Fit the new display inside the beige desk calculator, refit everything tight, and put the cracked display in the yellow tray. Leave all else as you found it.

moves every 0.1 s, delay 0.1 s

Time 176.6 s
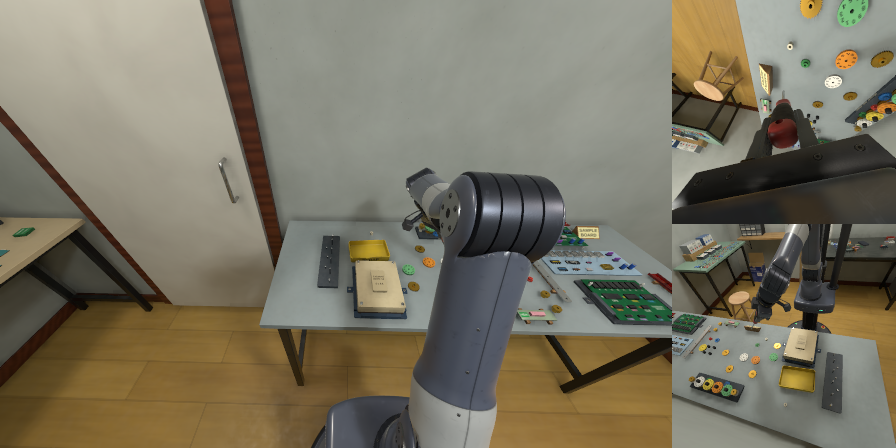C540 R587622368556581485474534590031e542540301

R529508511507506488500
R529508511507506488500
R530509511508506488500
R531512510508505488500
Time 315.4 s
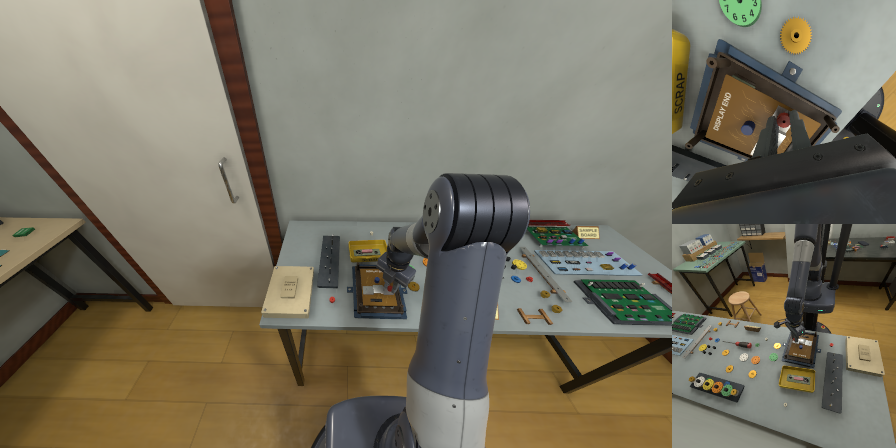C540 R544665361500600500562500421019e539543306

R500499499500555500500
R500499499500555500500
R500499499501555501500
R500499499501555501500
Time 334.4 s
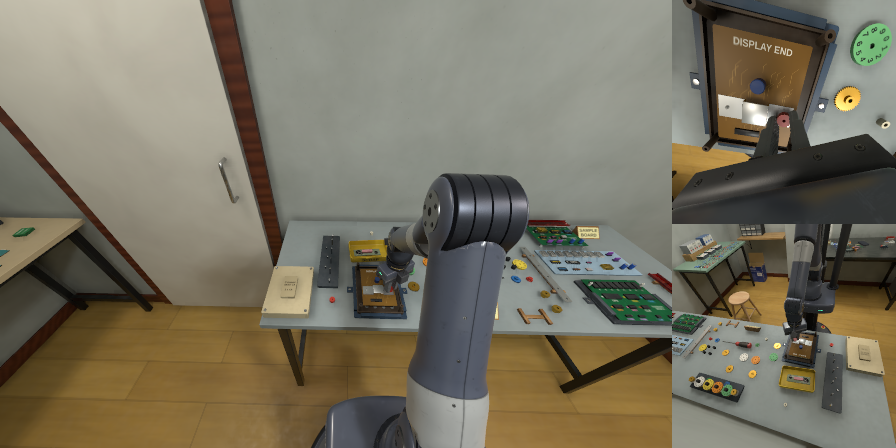C540 R544665361500600500594500534018e539543306

R500499499500555501500
R500499499500555501500
R500499499500556501500
R500499499500555501500
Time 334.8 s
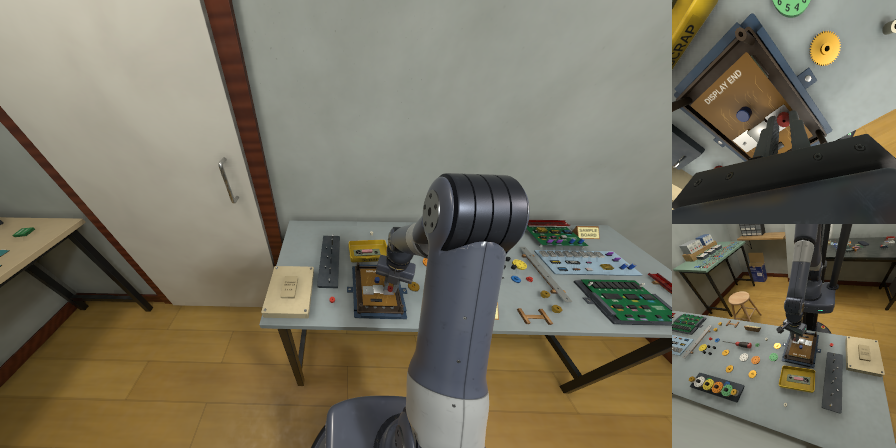C540 R544665361500600500588500453018e539543306

R500499499501555501500
R500499499501555500500
R500499499500556500500
R500499499500555501500
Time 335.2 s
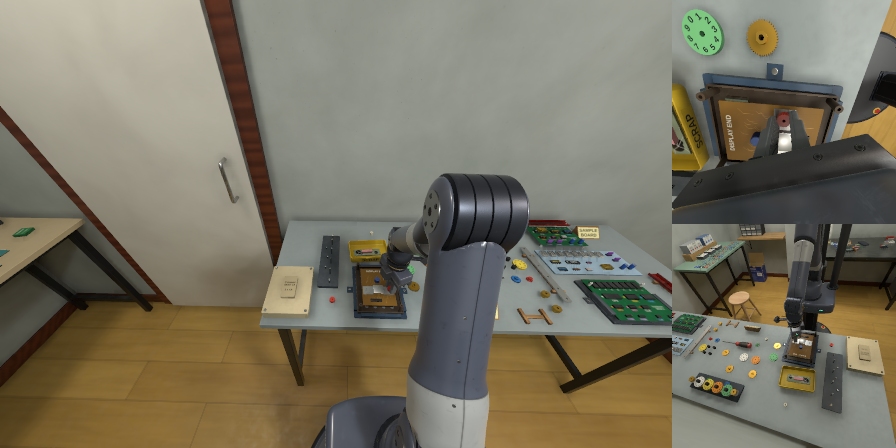C540 R544666361500600500524500403018e539543306

R500499499501556501500
R501499499500557500491
R501499498500557500490
R500499498500557500490
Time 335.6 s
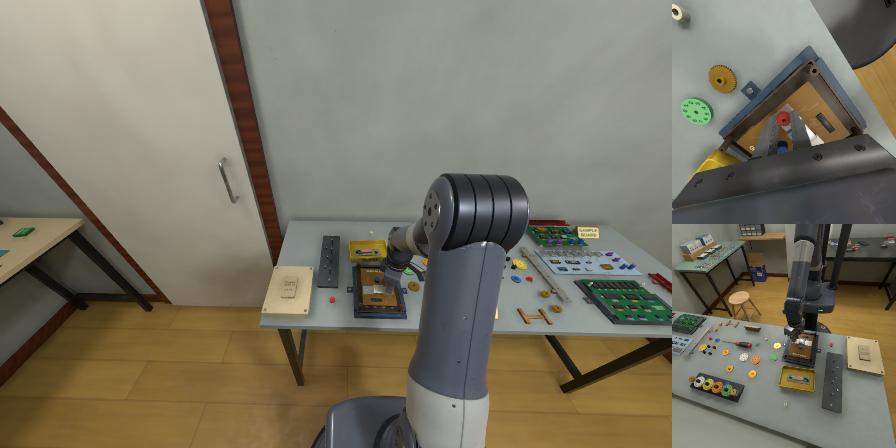C540 R544665361500600500445500417019e539543306

R500499499500556501491
R500499499500543501491
R500499499500522500490
R500499499500506500490
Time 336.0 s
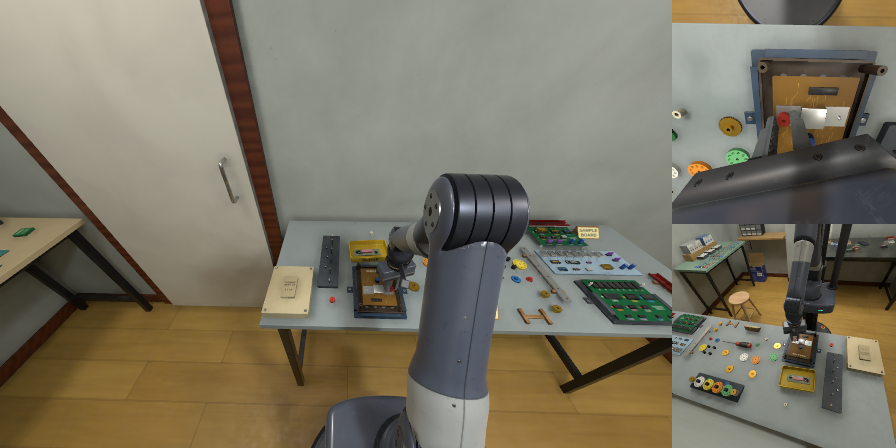C540 R544665361500600500402500479019e540543306

R500499499500501500491
hold
hold
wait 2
R500499499500500500510
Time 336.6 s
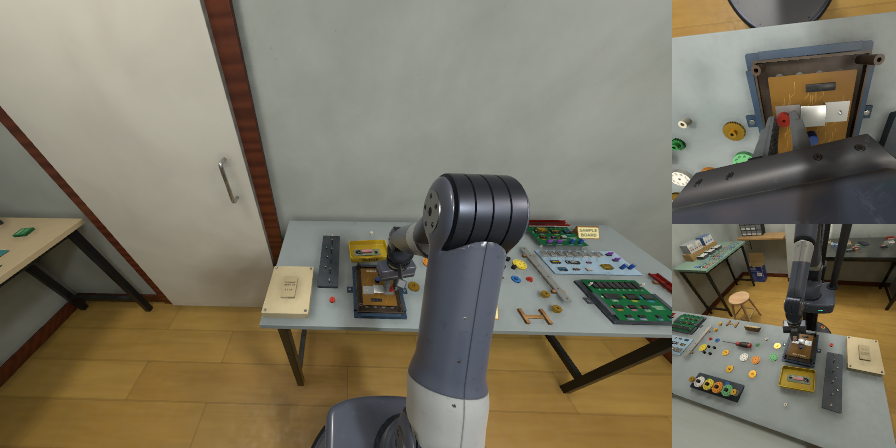C540 R544665361500600500401500484019e540543306

R500499499500500500509
hold
hold
R500497499
R500493499500498500500
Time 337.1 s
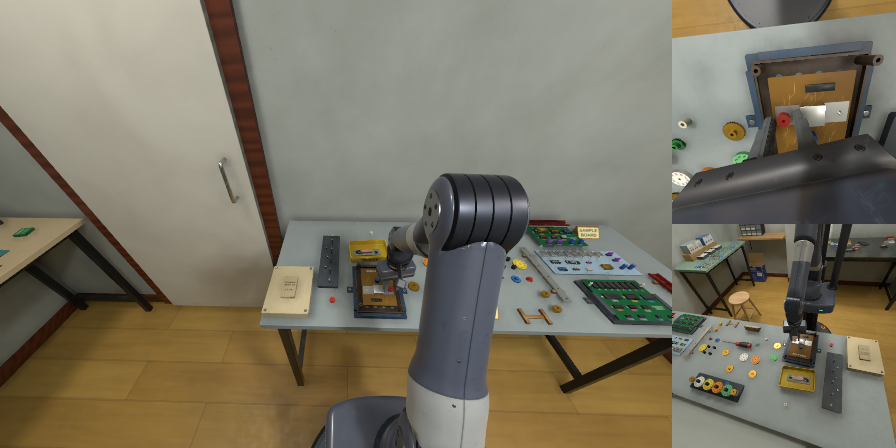C540 R544665361500600500401500484028e539543306

R498487499500490500500
R494481499500479500500
R487480498500467500503
R480485497500457500500
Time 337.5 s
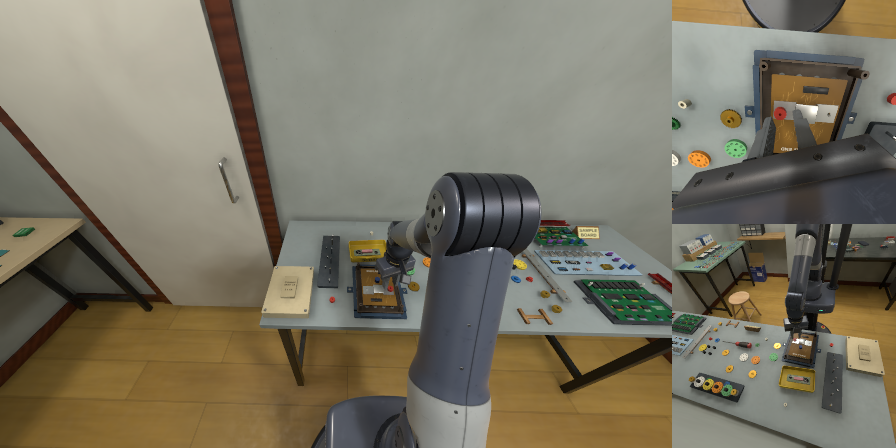C540 R542659360500600500408500462028e539541302

R474491497500452500500
R472495497500451500500
R471498496500450500500
R470499496500450500500
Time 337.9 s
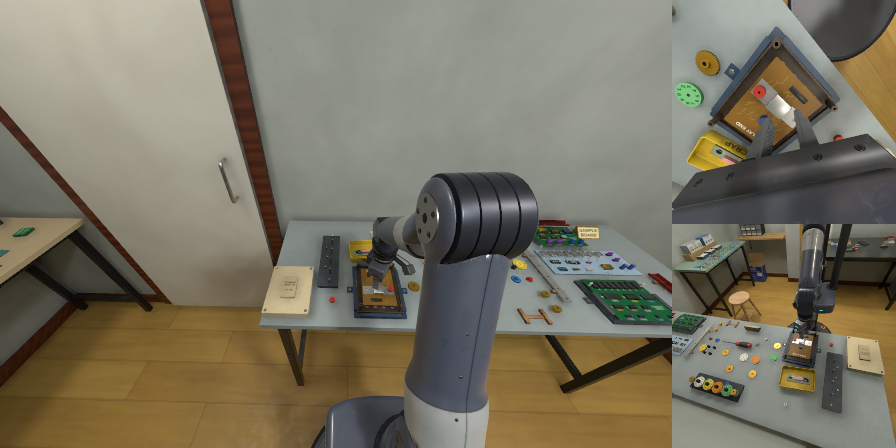C540 R530655359500600500456500410031e534539299

R470500496500450500500
R470500496500450500503
R471500496500451500500
R471500496500451500500
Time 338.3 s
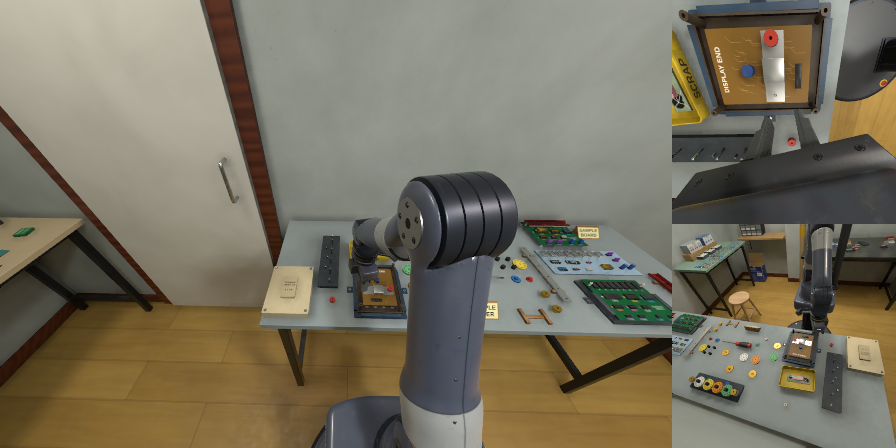C540 R517655358500600500531500405034e529539298

R471501496499450500500
R471503496499450500500
R472506496500451500500
R474510496500450500500
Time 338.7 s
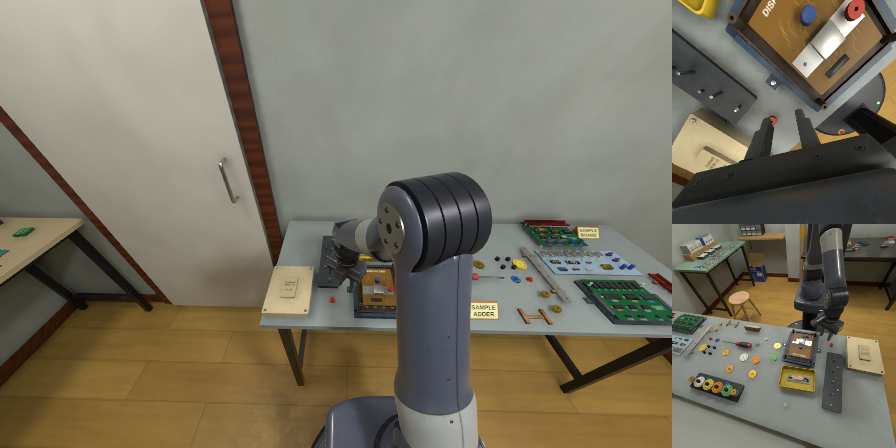C540 R504657357500600500588500452034e523540299

R479515497500452500500
R484519498500454501500
R490518499500463501500
R495513499500475500500
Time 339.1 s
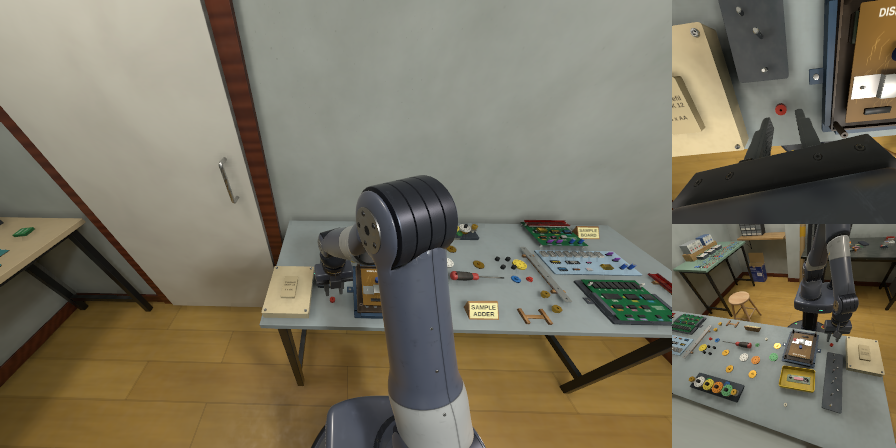C540 R495664356500600500598500521034e517543302

R499507499500486500500
hold
hold
R501499499500500500500
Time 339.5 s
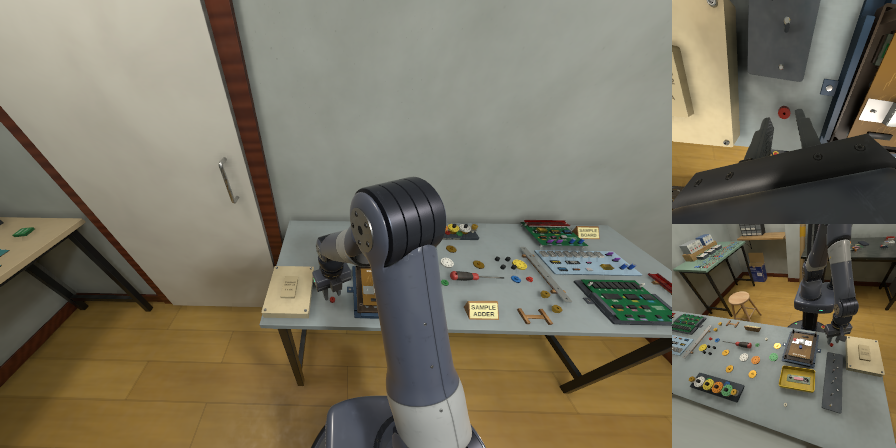C540 R494667356500600500592500538034e516545305

hold
R500501499
R500505499
R501510499
R501514499
R501514499
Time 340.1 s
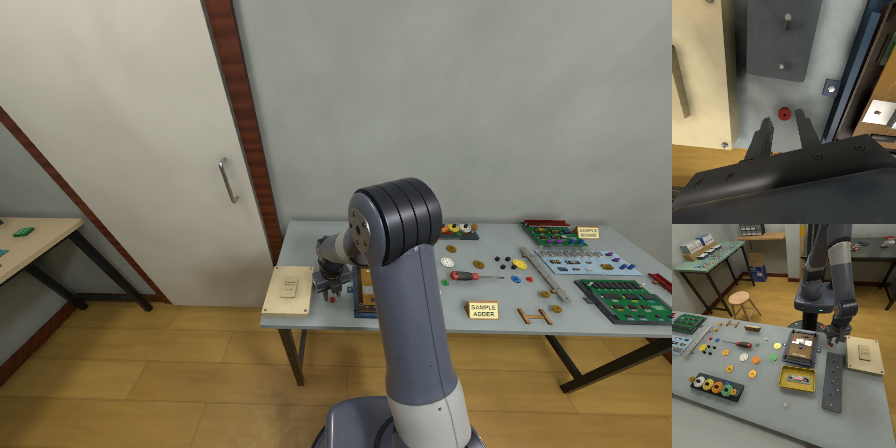C540 R494669355500600500592500538034e515546306

R501509499
R501504500
hold
hold
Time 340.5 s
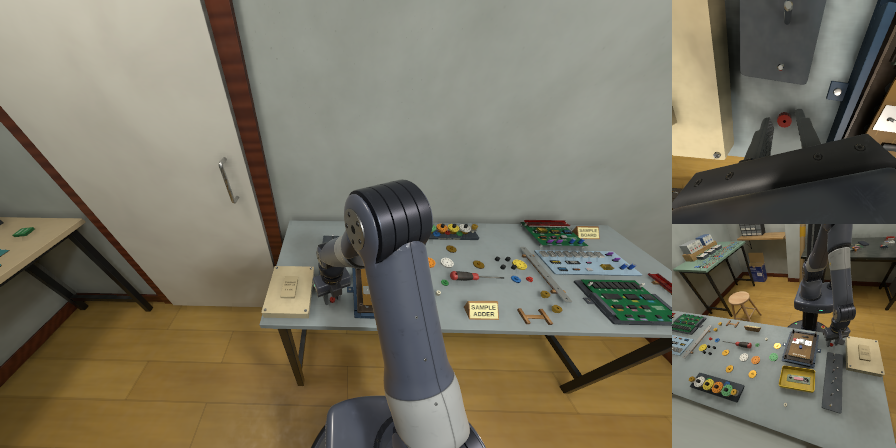C540 R494674355500600500592500538034e514548309

R501499499500500500480
hold
hold
hold
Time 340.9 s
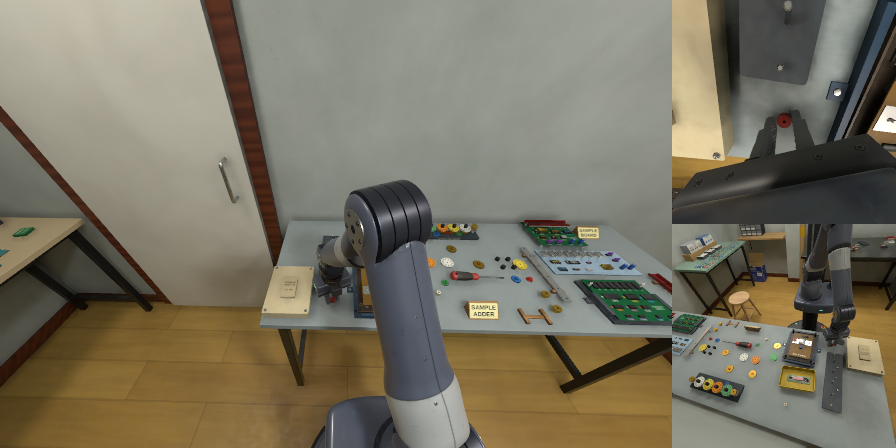C540 R494674355500600500592500538020e514548309

hold
hold
R500500499500500500493
R500500499500500500504
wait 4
R501495500
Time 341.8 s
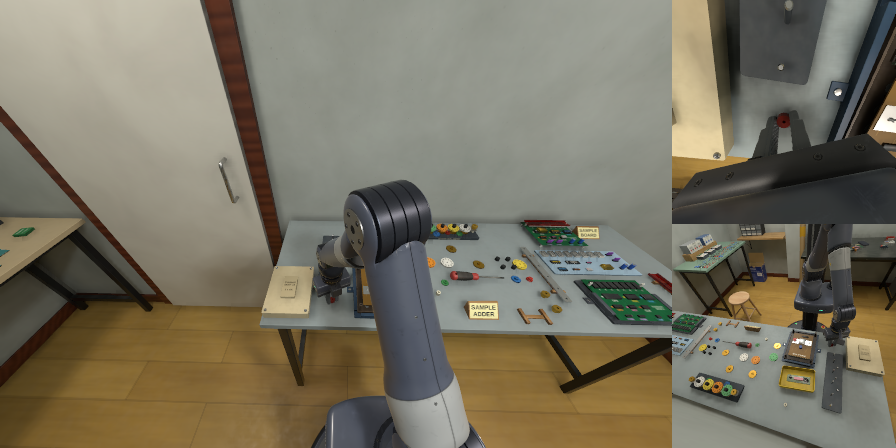C540 R494674355500600500592500538019e514548309

R501489500500497500500
R502481500501486500500
R504474500500475500500
R507472501500462500500
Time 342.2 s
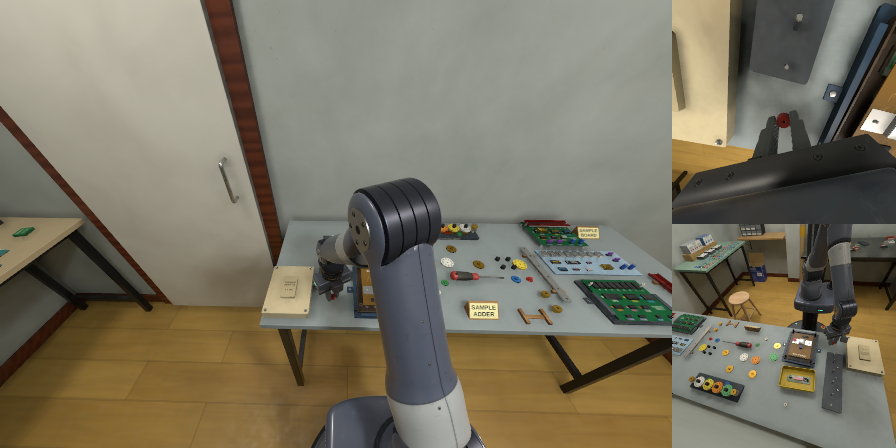C540 R495668355500600500586500551019e515546306

R511473502500452500500
R516477503500448500500
R521482504500447499500
R525488505500447499500
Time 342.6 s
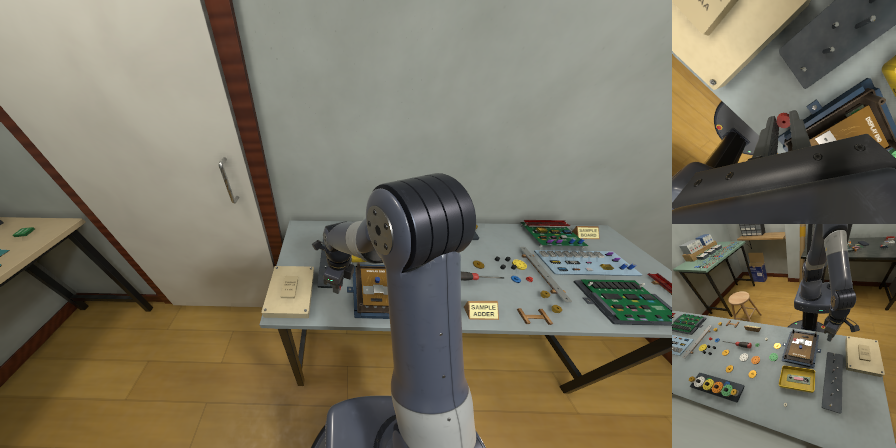C540 R500657357499600500530500595019e520541300

R528492506500447499500
R529496506500446499500
R529499506500446500500
R529502506500447500500
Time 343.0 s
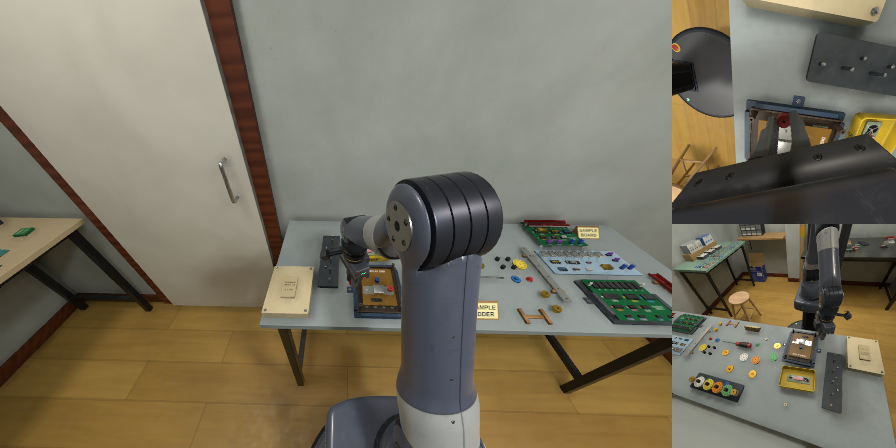C540 R512654359500600500452500587019e525539298

R528505506500448499500
R522510504501452499500
R515515503500460500500
R509515501500474500500
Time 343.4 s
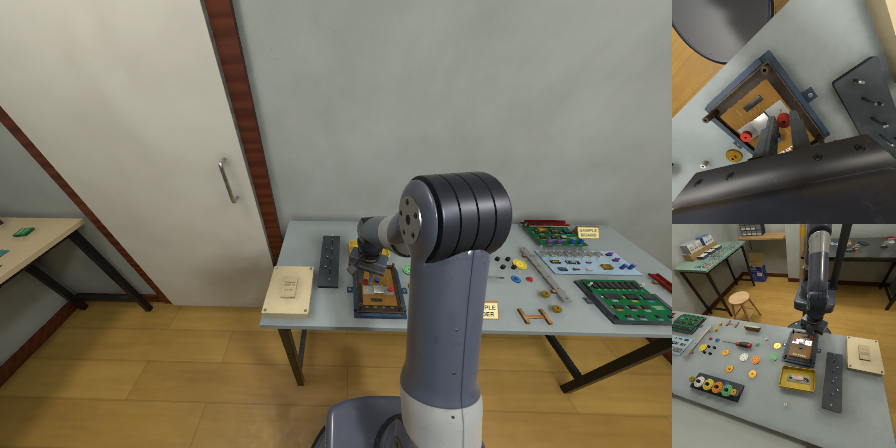C540 R523658362500600500405500531019e530540301

R504510500500487500500
R501505499
hold
R500499499501500500500
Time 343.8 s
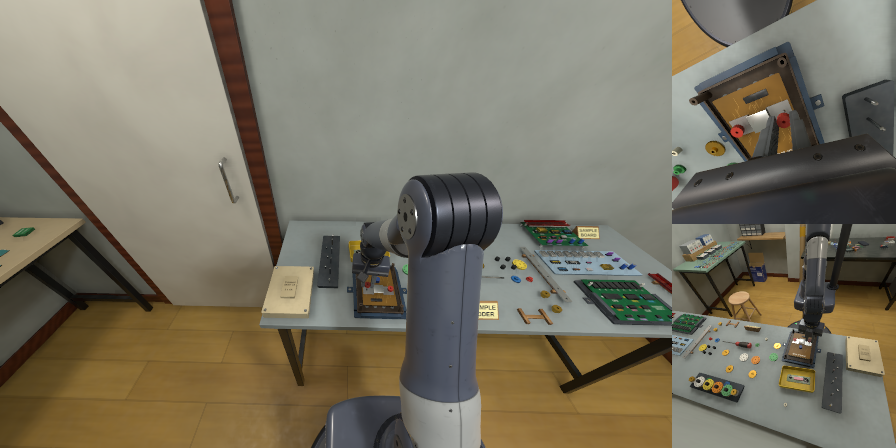C540 R524662362500600500401500514019e531542304

hold
R500499499500500500500
hold
hold
R501501500
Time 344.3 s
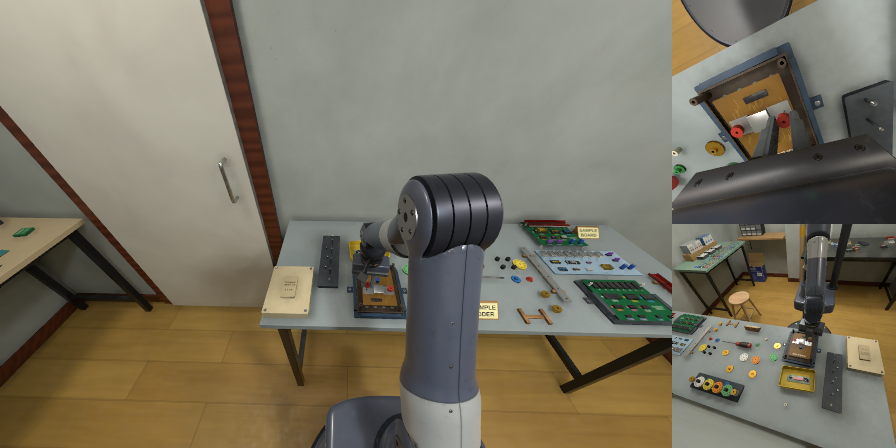C540 R524662362500600500401500514019e530542304

R501504499
R501506499
R501507499
R500506499
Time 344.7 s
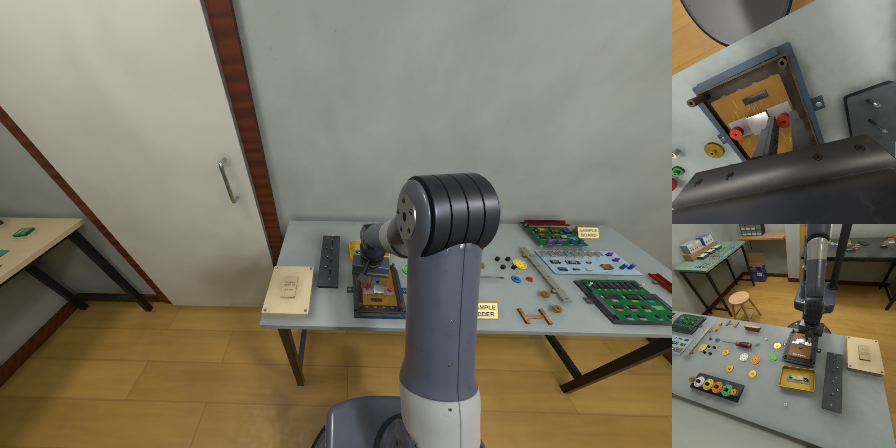C540 R524663362500600500401500514019e530543305

R500505499
hold
R501501500
hold
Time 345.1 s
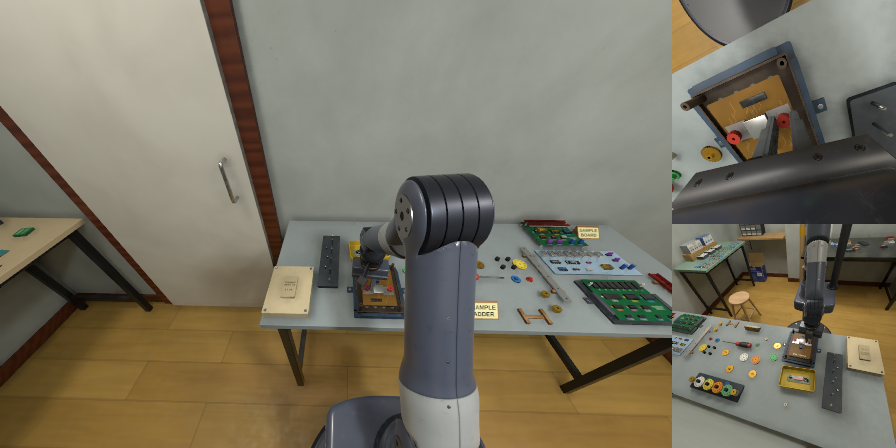C540 R524665362500600500401500514019e530543307

hold
R501501500500523500500
R501501500500546500500
R501501500501554500500
R501501500501555500500
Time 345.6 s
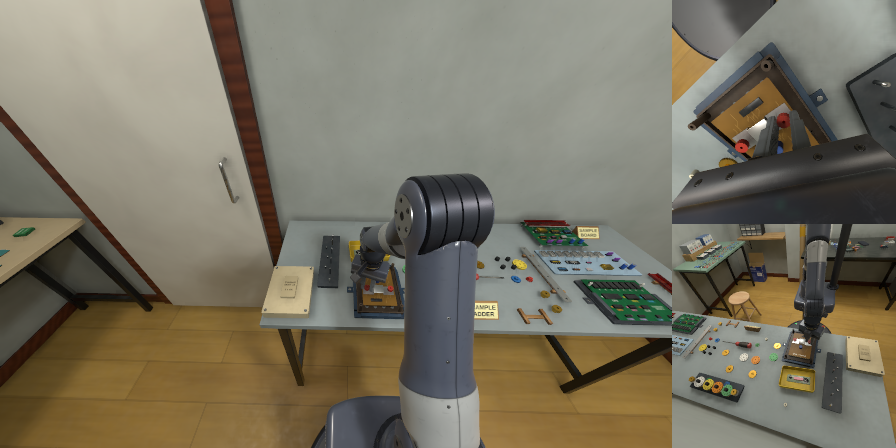C540 R524665362500600500411500546019e530543307

R501501500500555500500
R501501500500555501500
R501501500501555501500
R501501500500555500500
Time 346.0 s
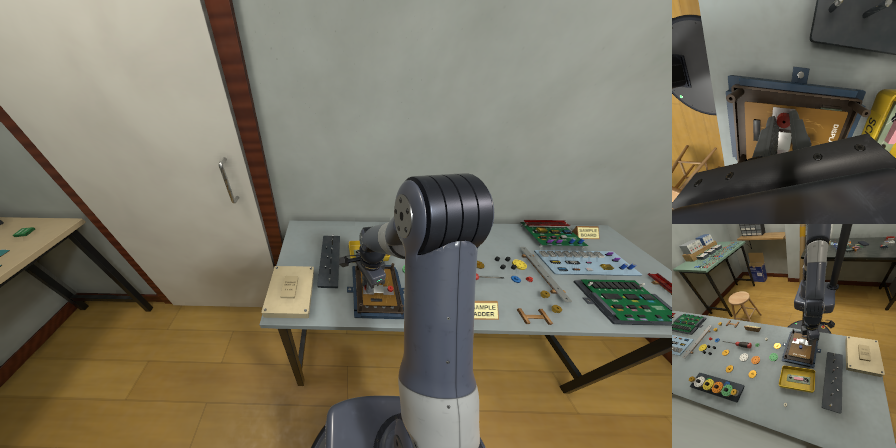C540 R524666362500600500474500596019e530543307

R501501500500555500500
R501501500501555500500
R501501500501555500500
R501501500500555500500
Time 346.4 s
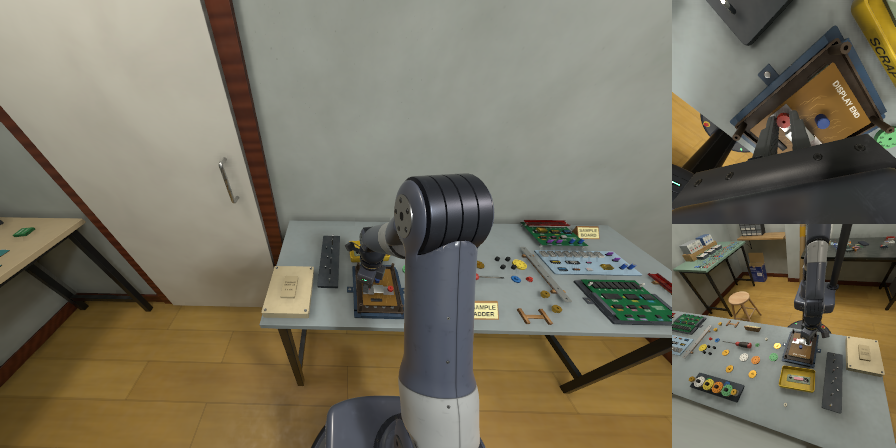C540 R524666362500600500553500585019e530544307

R501501500500555500500
R501501500501555500500
R501501500501555500500
R501501500501555500500
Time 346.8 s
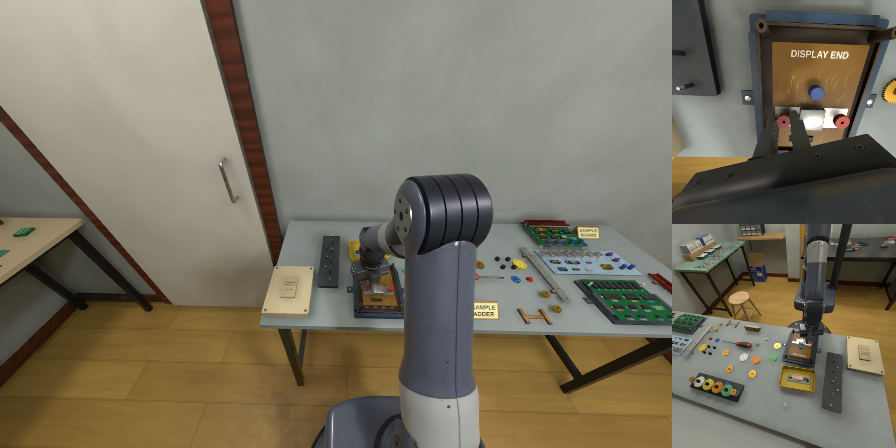C540 R524666362501600499598500519019e530544307

R501501500501556501500
R501501500501555501500
R501500500500555500500
R501500500500555500500
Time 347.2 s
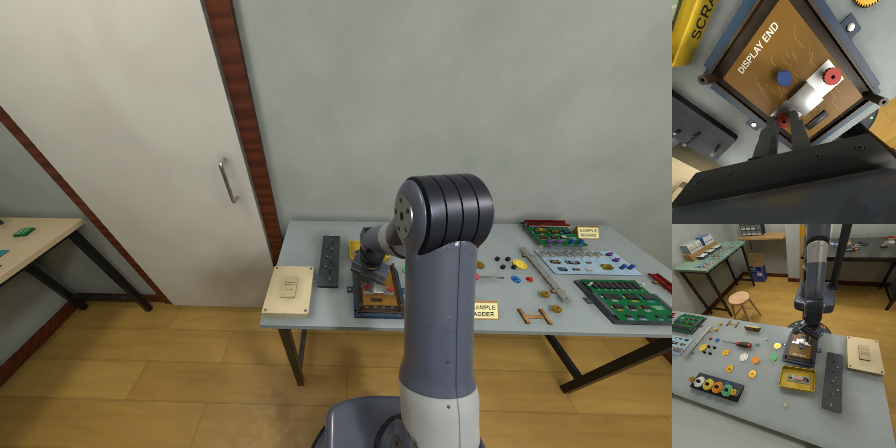C540 R524666362500600500580500440019e530544307

R501500500500555500500
R501500500501554500500
R501500500501554500500
R500500499501554501500
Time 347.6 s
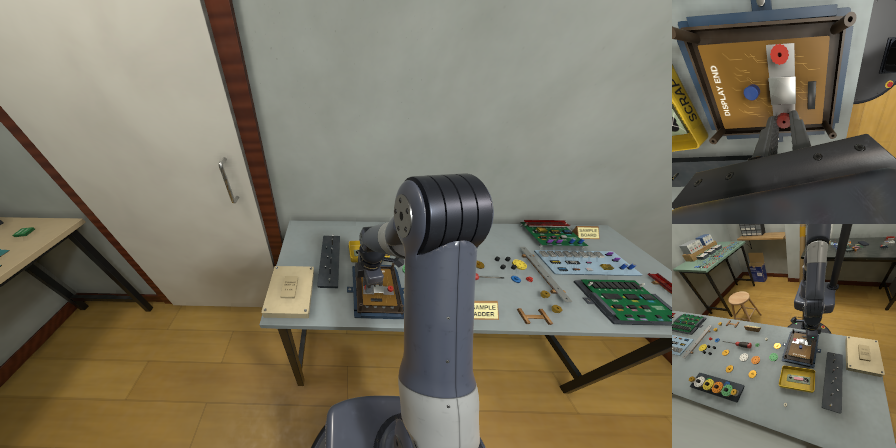C540 R524666362500600500509500400019e530544307

R500500499501555501500
R500500499500555500500
R501500499500554500500
R501500499500551500500
